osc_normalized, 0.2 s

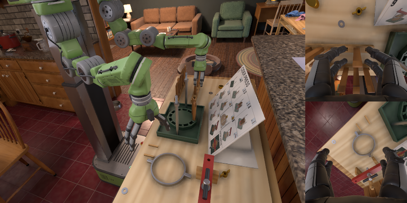R 509 -390 231, 0 0 -100, 60 80 0, 126, tips 18 -74 147, 18 74 147, -18 74 147, -18 -74 147. L 606 202 124, -1 -1 -100, 1 -100 1, 47, tips 18 31 147, 18 -31 147, -18 -31 147, -18 31 147. Base. Camera 716 -755 668, -35 74 -58, 93 35 -11

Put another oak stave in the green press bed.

[0.000, 0.000, 0.000, 0.000, 0.000, 0.000, -1.00, 0.000, 0.000, 0.000, 0.000, 0.000, 0.000, 0.000, 0.000, 0.000, 0.000, 0.000, 0.000, 0.003, -0.003, -0.018, 0.000, 0.000, 0.000, 0.26, 0.000, 0.000, 0.000, 0.000, 0.000, 0.000, 0.000, 0.000, 0.000, 0.000, 0.000, 0.000, 0.000, 0.000, 0.000]
